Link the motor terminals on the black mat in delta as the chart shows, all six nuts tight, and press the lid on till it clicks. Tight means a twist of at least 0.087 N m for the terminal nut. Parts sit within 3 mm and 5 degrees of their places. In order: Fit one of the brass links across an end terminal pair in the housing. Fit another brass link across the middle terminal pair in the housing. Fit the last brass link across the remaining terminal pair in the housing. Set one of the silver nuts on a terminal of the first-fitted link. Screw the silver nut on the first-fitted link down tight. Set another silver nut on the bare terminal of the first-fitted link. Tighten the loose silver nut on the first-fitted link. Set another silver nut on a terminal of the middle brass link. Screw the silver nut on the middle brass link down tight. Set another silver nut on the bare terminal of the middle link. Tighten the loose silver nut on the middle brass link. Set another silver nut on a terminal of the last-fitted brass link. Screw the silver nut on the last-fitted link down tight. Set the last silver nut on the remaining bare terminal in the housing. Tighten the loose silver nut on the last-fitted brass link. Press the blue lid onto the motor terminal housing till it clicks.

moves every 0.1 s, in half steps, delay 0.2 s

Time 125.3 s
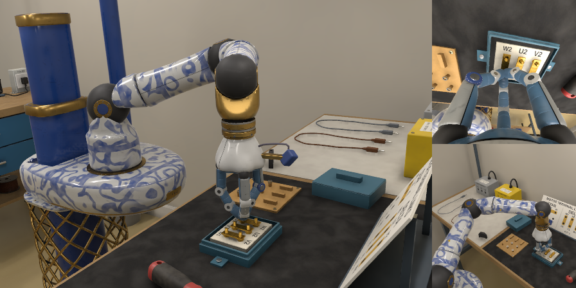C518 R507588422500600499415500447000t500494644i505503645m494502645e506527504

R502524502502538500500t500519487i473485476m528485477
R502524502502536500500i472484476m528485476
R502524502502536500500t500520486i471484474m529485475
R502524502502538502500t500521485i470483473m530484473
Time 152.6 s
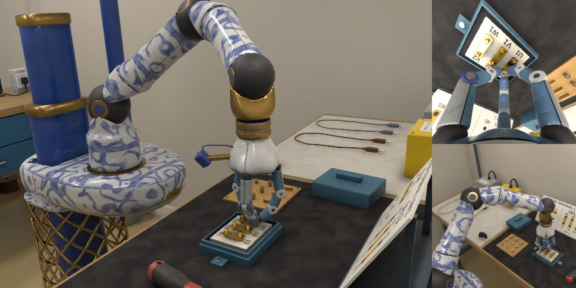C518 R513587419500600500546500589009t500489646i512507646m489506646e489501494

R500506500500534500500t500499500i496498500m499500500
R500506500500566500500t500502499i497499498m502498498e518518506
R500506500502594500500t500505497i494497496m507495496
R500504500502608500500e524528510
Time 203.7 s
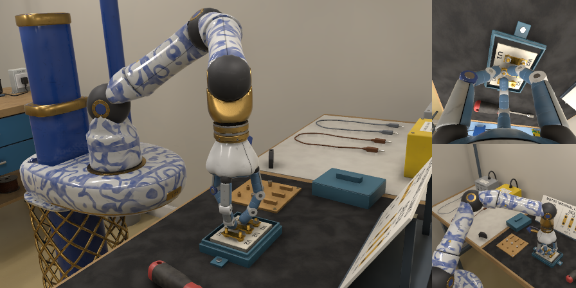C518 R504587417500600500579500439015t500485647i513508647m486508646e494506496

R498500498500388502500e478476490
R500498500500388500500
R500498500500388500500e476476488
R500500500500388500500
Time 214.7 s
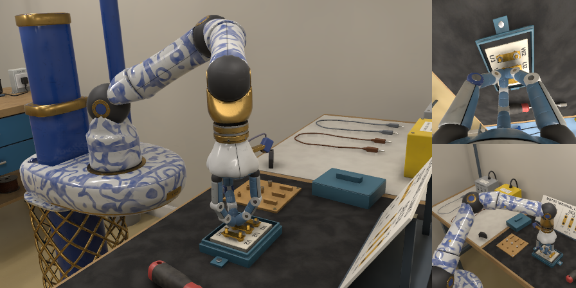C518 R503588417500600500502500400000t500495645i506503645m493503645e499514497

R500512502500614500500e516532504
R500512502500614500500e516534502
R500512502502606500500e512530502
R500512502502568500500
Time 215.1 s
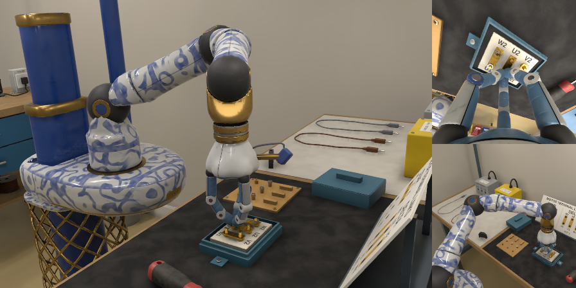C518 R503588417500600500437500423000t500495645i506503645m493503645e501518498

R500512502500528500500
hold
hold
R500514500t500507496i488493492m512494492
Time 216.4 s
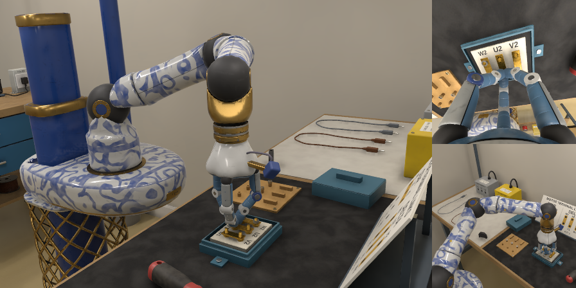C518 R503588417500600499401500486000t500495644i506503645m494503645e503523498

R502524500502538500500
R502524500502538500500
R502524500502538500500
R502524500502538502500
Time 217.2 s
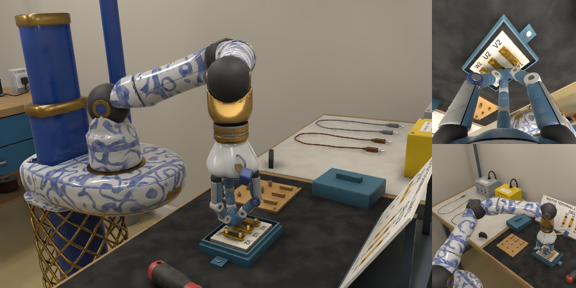C518 R503588417500600500408500539000t500495644i506503645m494503645e504526498

R502524500502538500500e506518498
R502524500502538500500
R502524500502538500500
R502524500502538500500
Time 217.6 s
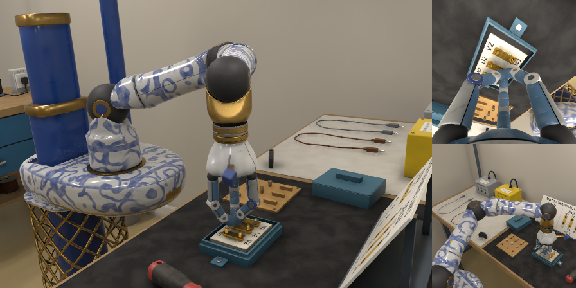C518 R503588417500600499421501562000t500495644i506503645m494503645e505528498

R502524500502538500500
R502524500502540502500
R502524500502540502500e506522500
R502524500500536500500e506522500
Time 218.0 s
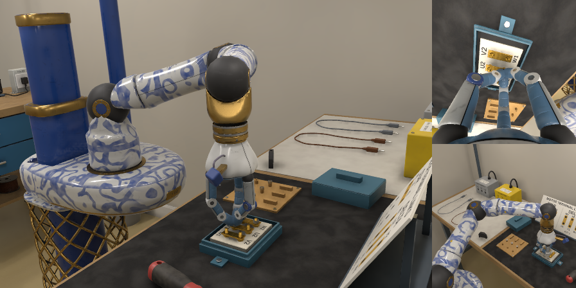C518 R503588417501600500440501580000t500495645i506503645m494503645e505528498

R502524500500524500500e506520500
Re504512500
hold
hold
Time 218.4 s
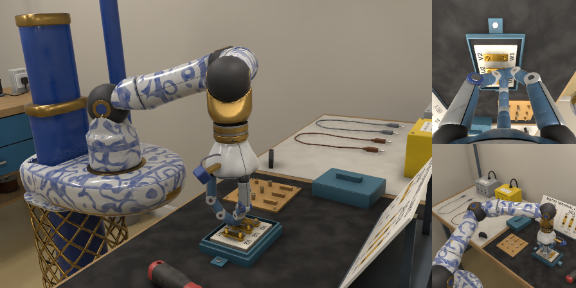C518 R503588417500600499458501591000t500495645i506503645m494503645e506530498

R500516500m529483473
R500510500t500516489i477487481m522488481
R500504500t500501497i493497494m507497494
R500500500t500491502i506504501m494504501
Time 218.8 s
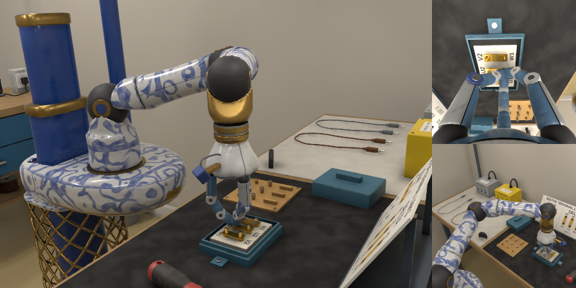C518 R503588417500600499458501591000t500495645i506503645m494503645e506530498

Rt500489503i508506502m492505502
R500498500t500488504i509506503m491506503
Rt500495501i504503501m496503501
Rt500499500
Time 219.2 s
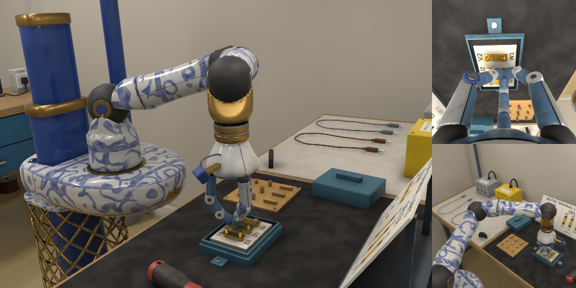C518 R503588417500600500458500591010t500486646i511506646m489506646e505529498

Rt500502499i499500500
hold
R500498500t500499500i502501500m498501500
R500490500
R500482502500496500500
R504478510500472500500e498488508
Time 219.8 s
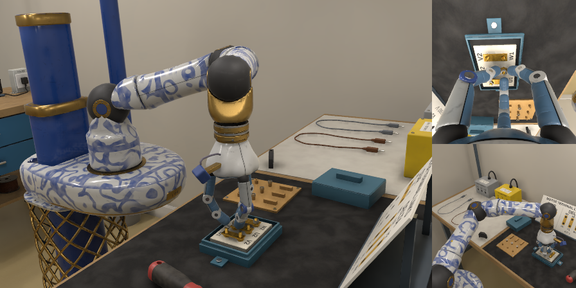C518 R503587417500600500458500591017t500484647i514508647m486508646e505529498

R510480522502444500500e498484520
R518488540502418500500e500480538
R523496556500402500500e501476556
R527500566500394500500e499474568
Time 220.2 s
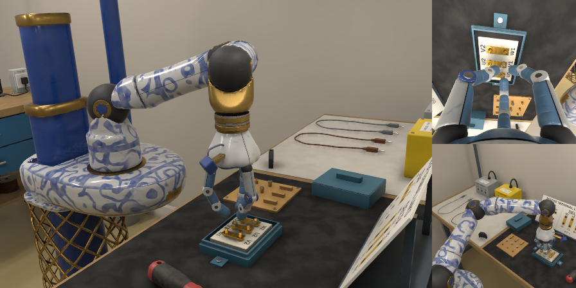C518 R505583420500600500436500576019t500483647i515509647m485509646e505525503

R529500570500394500500e495474568
R529500570500394500500e491474568
R529500572500394500500e485470566
R529500572502394502500e481470562
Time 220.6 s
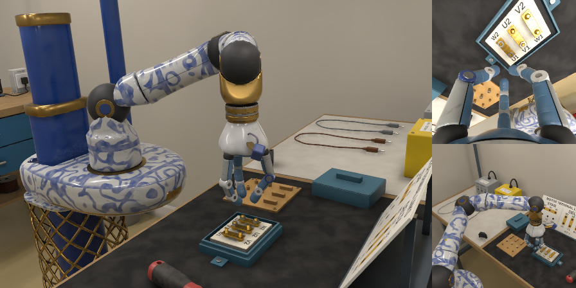C518 R510583434500600500401500511019t500483647i516509647m485509646e504520517

R529500570502394502500e479470558
R529498568500394500500e475468556
R529500570500392500500e471466554
R529500572500394500500e469468550
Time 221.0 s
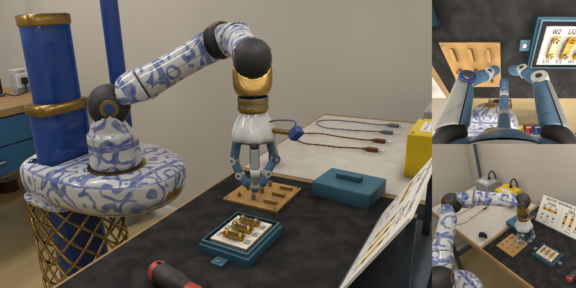C518 R517583449500600500421500439019t500483647i516509647m485509646e500513530

R529500570502394500500e468468544
R527500566502394502500e468468536
R525502560500398500500e470470530
R520512544500414500500
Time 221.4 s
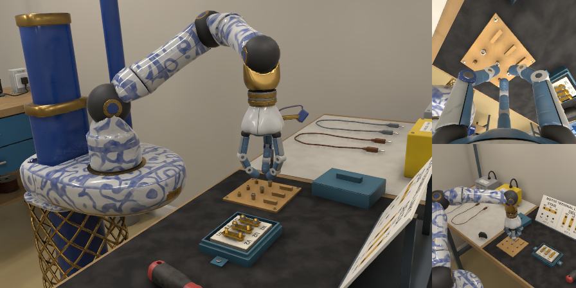C518 R523583464500600500486500401019t500483647i516509647m485509646e493507540

R512522528500434500500
R506522512500462500500
R500516504
hold
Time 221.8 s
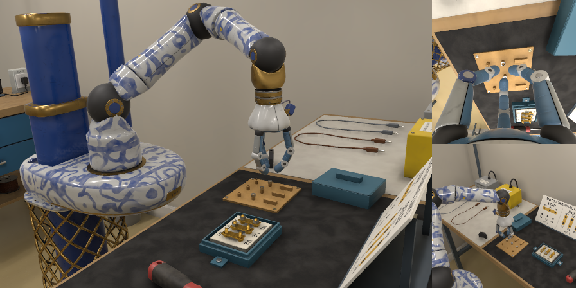C518 R526586472500600500541500409019t500483647i516509647m485509646e489503542

hold
hold
R500504498
R500508498
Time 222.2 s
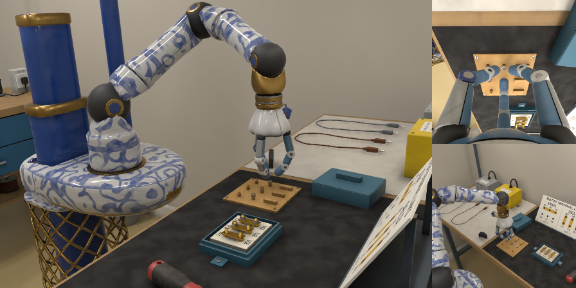C518 R526587472500600500543500410019t500483647i516509647m485509646e490503542

R500514500
R498518500
R498520500
R500520500
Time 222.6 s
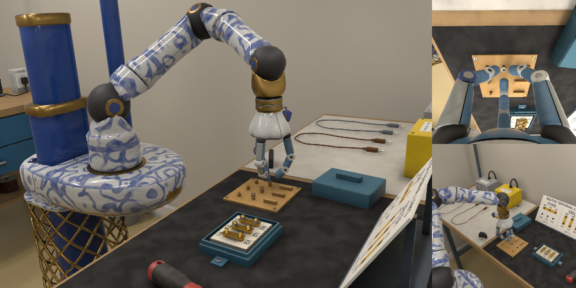C518 R526590472500600500543500410019t500483647i516509647m485509646e490504542

R500514500
R500510500e506510500
hold
hold
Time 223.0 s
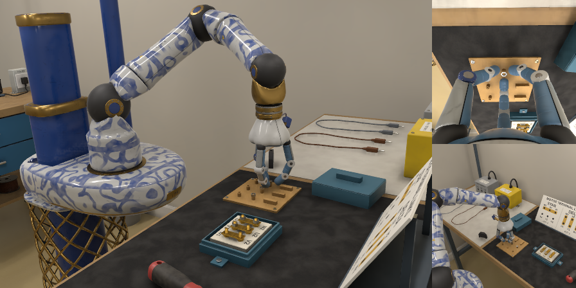C518 R526593472500600500543500410019t500483647i516509647m485509646e491506542

hold
Rt500503500i498499500m502499500
Rt500505500i496497500m504498500
Rt500505500
Ri496497500m504497500
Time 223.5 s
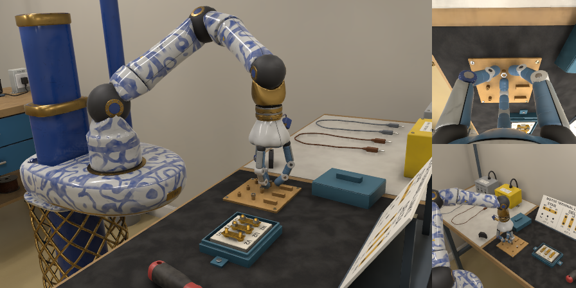C518 R526594472500600500543500410015t500485647i514508647m486508646e492506542

Rt500503499i496498499m503498499
Rt500505498i494497497m505497497
Rm505497497
hold
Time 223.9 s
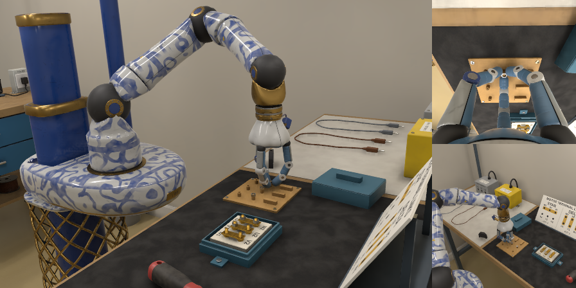C518 R526594472500600500543500410007t500489646i510506646m490506646e492506542

Rt500504498
hold
hold
R500494500
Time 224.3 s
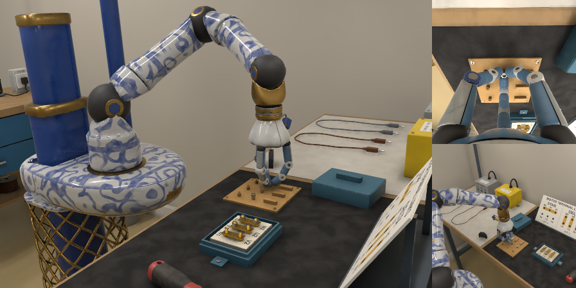C518 R526594472500600500543500410006t500489646i510506646m490506645e492506542

R500488500
R500478500
R500470496502496500500
R496460484502472500500
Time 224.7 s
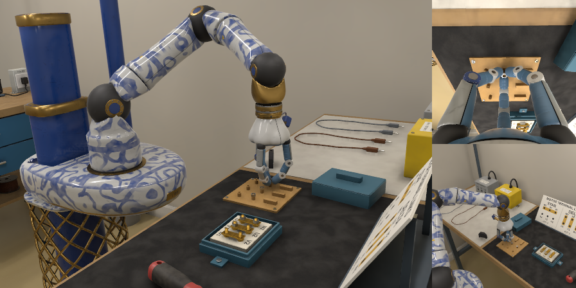C518 R526591472500600499543499410006t500489646i510506646m490506645e491505542

R490456466500442500500e486468468
R481466440500416500500e491466446
R475484418500402502500e495470422
R473494402498396502500e497474410
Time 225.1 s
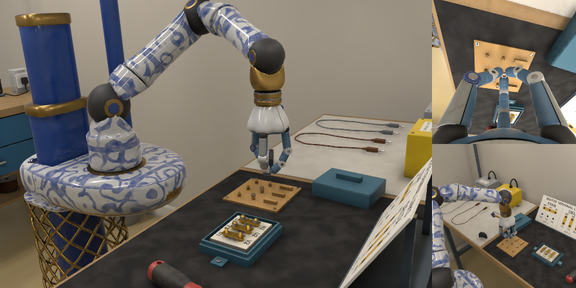C518 R524583465500600500573500432006t500489646i510506646m490506645e488499535

R471498398498392500500e495482406
R471498396500392500500e493488404
R471500396500392500500e491494404
R471498396500394500500e489498408
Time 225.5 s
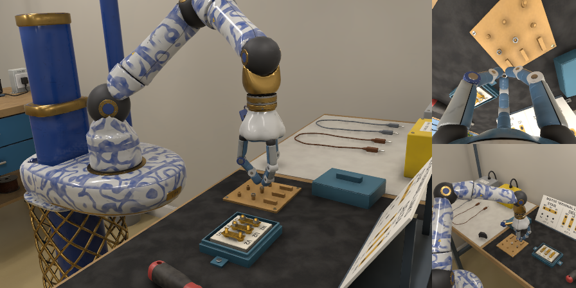C518 R518583444500600500600500501006t500489646i510506646m490506645e487495515

R471498398498394500500e487504410
R471500402498392500500e483508414
R473502410498394500500e481510420
R479506432500410500500e485512438
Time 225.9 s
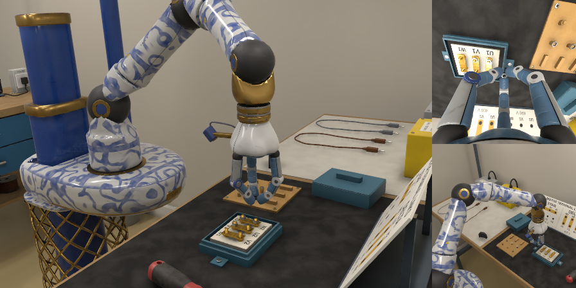C518 R512583423499600500571500570006t500489646i510506646m490506645e485496496

R486514458500430500500
R494518482498460498500
R500514494498486498500
R500508500
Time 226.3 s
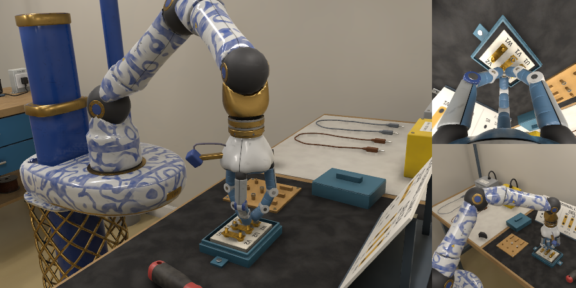C518 R509585413500600500527500596006t500489646i510506646m490506645e482498486

hold
hold
hold
R500500502
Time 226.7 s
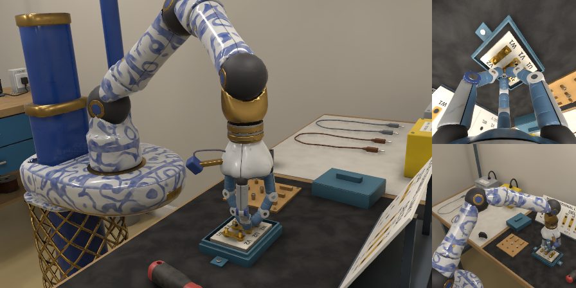C518 R509586413500600500527500596006t500489646i510506646m490506645e483498486

R500502502t500504498i496497498m504499499
R500506502
R500508502
R500506500
R500504500m504497498
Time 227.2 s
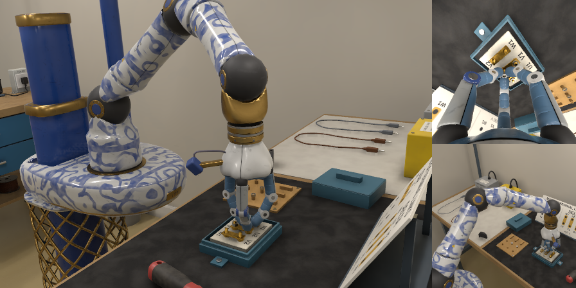C518 R509588413500600500527500596006t500490646i510506646m490507646e483498486

hold
hold
hold
R500500498
